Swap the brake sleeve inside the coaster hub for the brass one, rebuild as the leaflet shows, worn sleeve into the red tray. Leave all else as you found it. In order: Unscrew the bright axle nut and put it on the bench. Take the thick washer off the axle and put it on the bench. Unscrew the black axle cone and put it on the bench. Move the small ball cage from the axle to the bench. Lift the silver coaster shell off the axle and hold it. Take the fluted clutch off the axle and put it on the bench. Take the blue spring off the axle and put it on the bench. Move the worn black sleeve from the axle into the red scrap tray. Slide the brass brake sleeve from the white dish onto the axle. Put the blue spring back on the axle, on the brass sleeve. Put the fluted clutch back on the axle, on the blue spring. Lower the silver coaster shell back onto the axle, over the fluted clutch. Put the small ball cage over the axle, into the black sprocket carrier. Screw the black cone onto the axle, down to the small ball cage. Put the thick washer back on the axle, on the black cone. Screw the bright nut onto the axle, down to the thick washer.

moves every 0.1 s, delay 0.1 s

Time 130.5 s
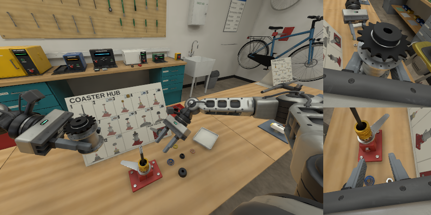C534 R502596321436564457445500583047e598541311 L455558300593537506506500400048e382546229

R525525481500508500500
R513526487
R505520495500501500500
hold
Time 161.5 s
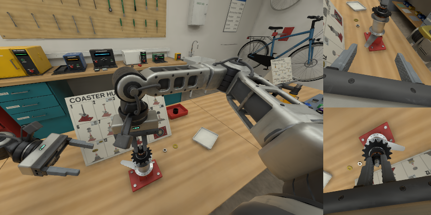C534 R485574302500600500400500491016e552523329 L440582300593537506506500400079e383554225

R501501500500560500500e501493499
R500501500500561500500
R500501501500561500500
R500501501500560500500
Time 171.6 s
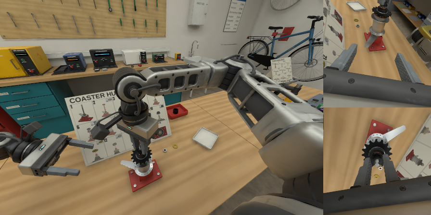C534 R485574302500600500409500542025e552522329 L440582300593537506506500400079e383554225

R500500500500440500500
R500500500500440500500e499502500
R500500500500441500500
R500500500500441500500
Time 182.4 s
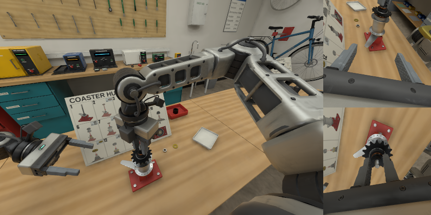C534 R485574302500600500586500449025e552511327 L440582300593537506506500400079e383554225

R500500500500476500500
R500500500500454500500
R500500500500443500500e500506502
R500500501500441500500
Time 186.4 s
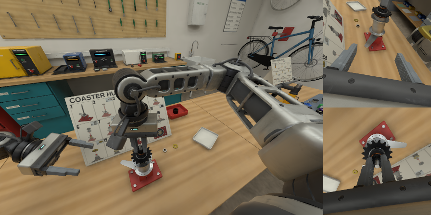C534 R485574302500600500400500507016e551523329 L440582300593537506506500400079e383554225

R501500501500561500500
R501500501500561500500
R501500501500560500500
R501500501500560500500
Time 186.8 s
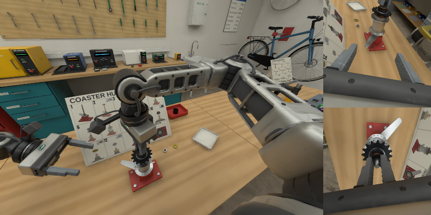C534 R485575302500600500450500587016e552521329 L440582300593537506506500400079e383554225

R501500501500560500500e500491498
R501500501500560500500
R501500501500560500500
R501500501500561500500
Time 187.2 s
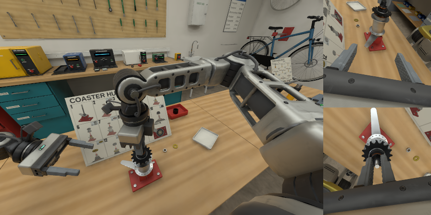C534 R485575302500600500533500594016e552518329 L440582300593537506506500400079e383554225

R501500501500561500500
R501500501500558500500e500491498
R501500501500548500500
R501500500500537500500
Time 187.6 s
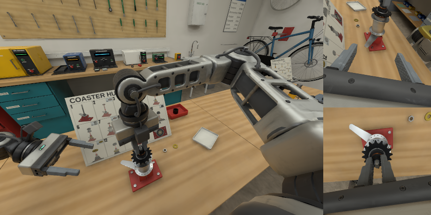C534 R485575302500600500589500546016e552516328 L440582300593537506506500400079e383554225

R501500500500531500500
R501500500500530500500
R501500500499530500500
R501500501499528500500
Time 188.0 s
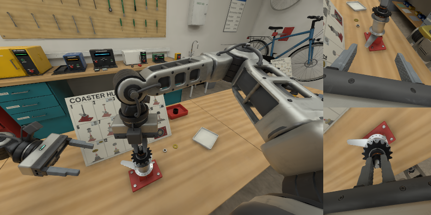C534 R485575302500600500600500495017e552514328 L440582300593537506506500400079e383554225

R500500501500518500500
hold
hold
hold
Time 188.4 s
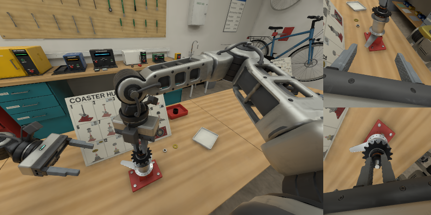C534 R485575303500600500597500475018e552513327 L440582300593537506506500400079e383554225

R500500500500501500510
R500500500500501500509
hold
hold
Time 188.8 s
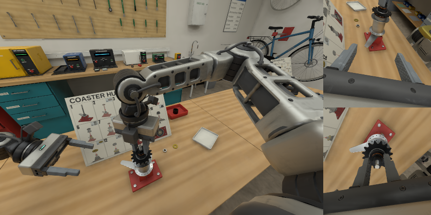C534 R485575303500600500597500474026e552513327 L440582300593537506506500400079e383554225

R500496500500499500500
R500488500500497500500
R501479501500486500500
R503472502500469500500
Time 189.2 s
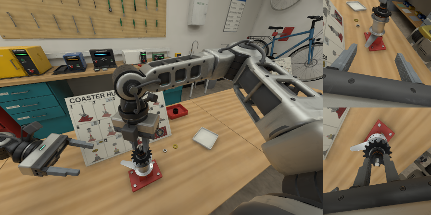C534 R485570303500600500598500482026e553512327 L440582300593537506506500400079e383554225

R507474506500457500512e509494497
R512482512500452500500e515499498
R519491519500449500500
R526498525500446500500
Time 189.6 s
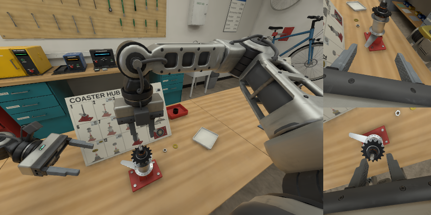C534 R490562308500600500588500548038e560512326 L440582300593537506506500400079e383554225

R529503528501444500500
R528507527501444499500
R526511526500444499500
R525515525500444500500e527514493
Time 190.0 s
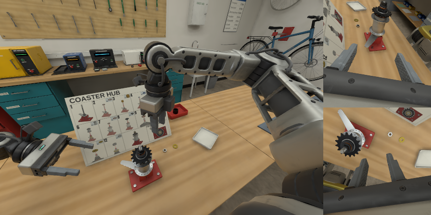C534 R501564319500600500526500597038e573520325 L440582300593537506506500400079e383554225

R523519522500444500500
R520521519501444500500
R516524517501443500500
R515527515500443500500
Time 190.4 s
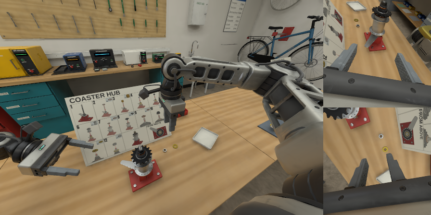C534 R509572327500600500456500590038e580524323 L440582300593537506506500400079e383554225

R514531513500443500500
R512535512501444500500e510512495
R511537511501444500500e508510496
R510537510500443500500e506510496
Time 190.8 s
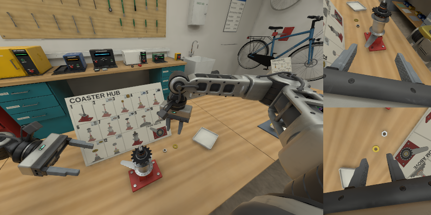C534 R515586332500600500404500529038e586531321 L440582300593537506506500400079e383554225

R509537508500450500500
R507537506501463500500
R504535504501478500500
R502529502500491500500
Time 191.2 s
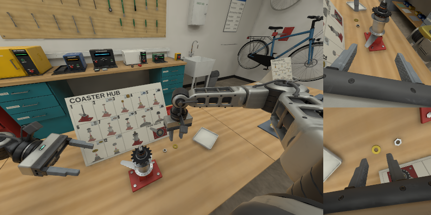C534 R518603336500600500407500463038e588537319 L440582300593537506506500400079e383554225

R500519501500498500500
R500509500
R500502500
hold
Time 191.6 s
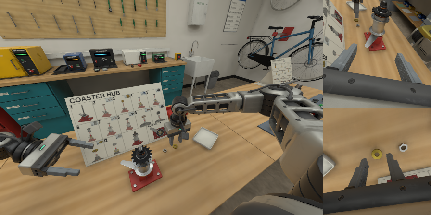C534 R519609336500600500408500462038e587539319 L440582300593537506506500400079e383554225

hold
R500506500
R500512500
R500513500
R500511501
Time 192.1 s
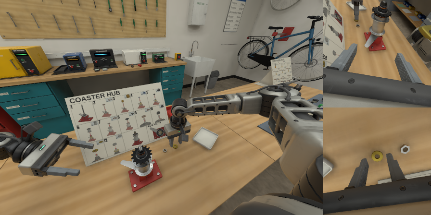C534 R519612336500600500408500462038e587540320 L440582300593537506506500400079e383554225

R501510500
R501509500
R500506500
hold
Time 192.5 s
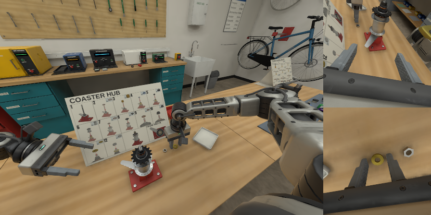C534 R519616336500600500408500462038e586541320 L440582300593537506506500400079e383554225

hold
R500500500500500500475
hold
hold
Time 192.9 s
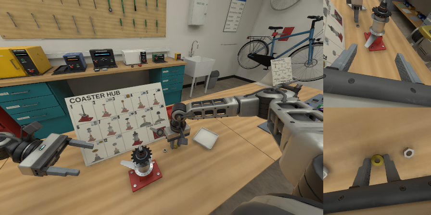C534 R519616336500600500408500462025e586541320 L440582300593537506506500400079e383554225

hold
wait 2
R500488500
R500476500
R498462498
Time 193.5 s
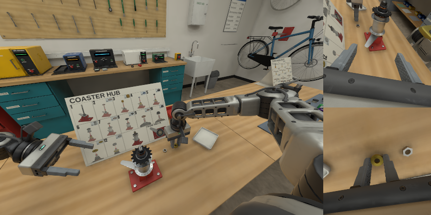C534 R519611336500600500408500462025e587540319 L440582300593537506506500400079e383554225

R495453495
R491448492e498480503
R489448489
R486449487
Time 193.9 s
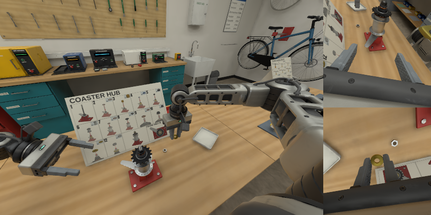C534 R516593334500600501408500462025e587534320 L440582300593537506506500400079e383554225

R484451484
R480455480
R475460476
R470467471
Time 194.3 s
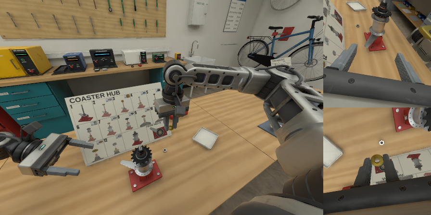C534 R509573326500600501408500462025e582527323 L440582300593537506506500400079e383554225

R466475468e463482511
R463484465e457481509
R463491464
R468498469
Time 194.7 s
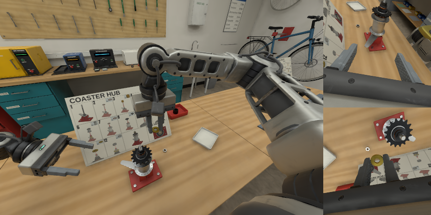C534 R494563312500600501408501462025e566519327 L440582300593537506506500400079e383554225

R475503476
R485510485
R492514492
R497510497
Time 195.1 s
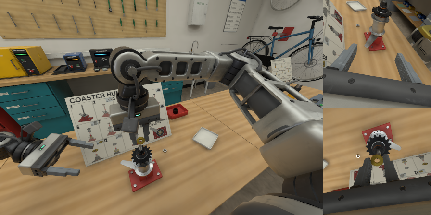C534 R485565303500600500408500462025e552518328 L440582300593537506506500400079e383554225

hold
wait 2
R500503500
R500507500
R500509500
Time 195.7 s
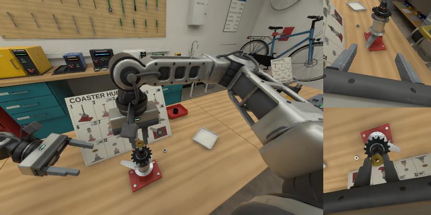C534 R485568302500600500408500462025e551519329 L440582300593537506506500400079e383554225

R500508500
R500509500
R501510500
R501507500
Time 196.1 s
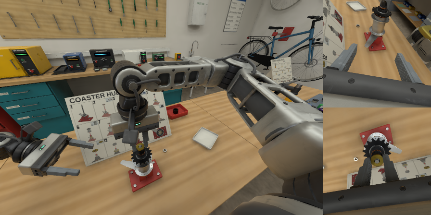C534 R485571302500600500408500462025e551521329 L440582300593537506506500400079e383554225

hold
R500500500
hold
R500500500500500500510
R500500500500500500509
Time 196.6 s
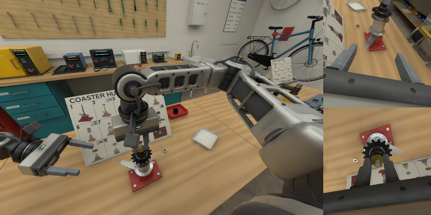C534 R485573302500600500408500462025e552522329 L440582300593537506506500400079e383554225

hold
hold
R500498500
R500491500
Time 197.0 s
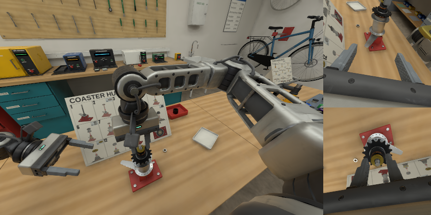C534 R485573302500600500408500462034e552522329 L440582300593537506506500400079e383554225

R500483501500500500496
R503476505
R508473511
R518481522
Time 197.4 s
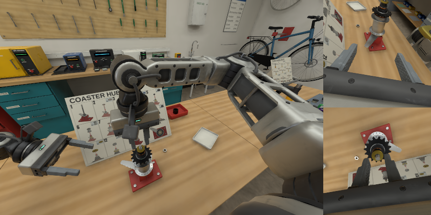C534 R486565304500600500408500462030e554518328 L440582300593537506506500400079e383554225

R526493533e534501496
R529505538e538507495
R529513538e535511494
R526524533
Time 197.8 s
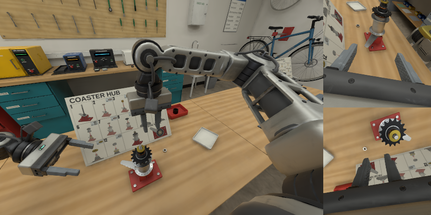C534 R496563317500600500408500462030e569520327 L440582300593537506506500400079e383554225

R522533528
R515541520
R510546513
R505549507
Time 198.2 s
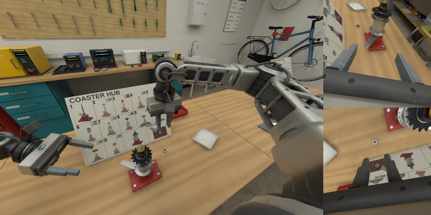C534 R504576327500600500408500462030e576527325 L440582300593537506506500400079e383554225

R502550503
R500549501
R499545500e498516500
R500536499e498511500
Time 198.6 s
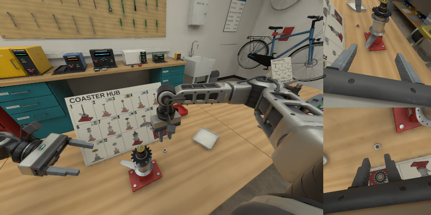C534 R505599329500600500408500462030e576537325 L440582300593537506506500400079e383554225

R500525499
R500513500
hold
hold
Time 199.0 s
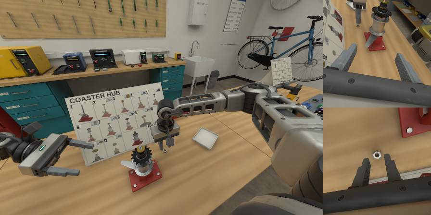C534 R505608329500600500408500462030e576540325 L440582300593537506506500400079e383554225

hold
R500506500
R500512500500499500500
R500514500
R500512500
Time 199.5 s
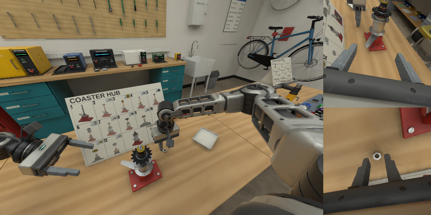C534 R505611329500600500408500461030e576541325 L440582300593537506506500400079e383554225

R500510500
R500509499
R500505500
hold
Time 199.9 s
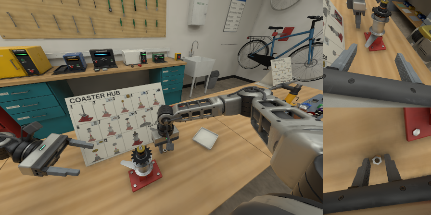C534 R505616329500600500408500461030e575543325 L440582300593537506506500400079e383554225

R500500500
R500500500500500500479
hold
hold
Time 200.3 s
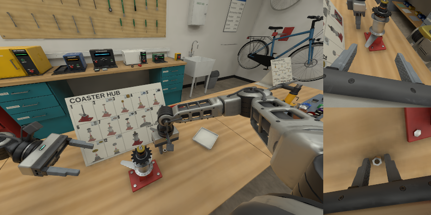C534 R505616329500600500408500461016e575543325 L440582300593537506506500400079e383554225

hold
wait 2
R500490500
R500478500
R500464500500498500500
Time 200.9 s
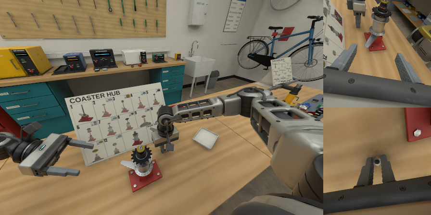C534 R505615329500600500408500461016e575542325 L440582300593537506506500400079e383554225

R500456500500495500500
R500450500500488500500
R500449499500480500500
R499449498500476499500e499477501 Le500501500
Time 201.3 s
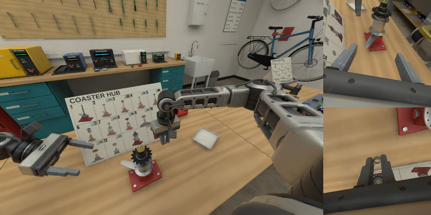C534 R505597329499600500412500453016e577536325 L440582300593537506506500400079e383554225

R497449496500475499500e496476501
R492452489499473499500 Le499497500
R486456482499471500500
R479464474500471500500
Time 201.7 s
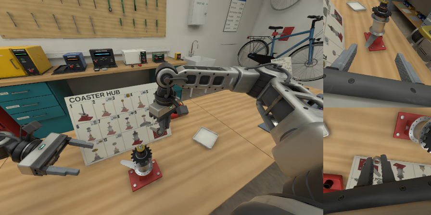C534 R504575327500600500435500424016e576525325 L440581299593537506506500400079e383553225

R474474467500472500500
R471484463500474500500
R471493462500477500500
R476500467500480500500
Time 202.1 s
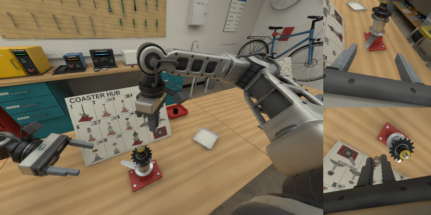C534 R493563314500600500471500404016e563520328 L440582300593537506506500400079e383553225

R481504475499484500500
R488509485499488500500
R494513493500492500500
R498510498500496501500
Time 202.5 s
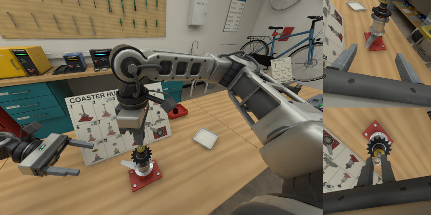C534 R485564303500600500495500400016e552520329 L440582300593537506506500400079e383553225

hold
R501500500500500500500
R500500500
hold
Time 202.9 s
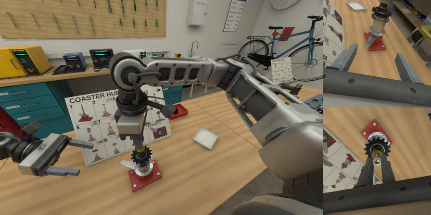C534 R485567302500600500499500400016e551521329 L440582300593537506506500400079e383553225

R500502500
R500504500
R500506500
R500507500
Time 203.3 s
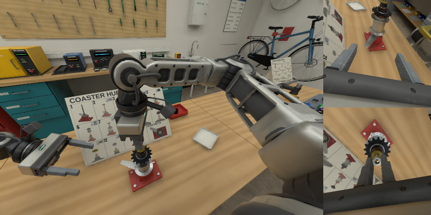C534 R485568302500600500499500400016e551522329 L440582300593537506506500400079e383553225

R500507500
R500506500
R500504500
hold
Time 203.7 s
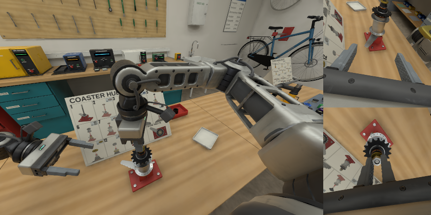C534 R485571302500600500499500400016e551523329 L440582300593537506506500400079e383553225

hold
R500501500500524500500e500494499
R500501500500548500500
R501501500500559500500
